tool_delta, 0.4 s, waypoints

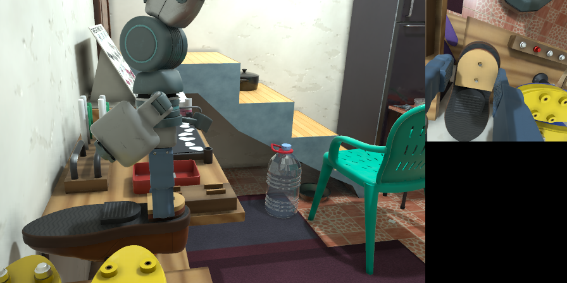R -73 288 513, 3 99 -12, 19 -12 -98, 65. Camera 378, 0 33 95, 100 -1 0

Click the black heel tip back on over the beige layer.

R481509453500499500504
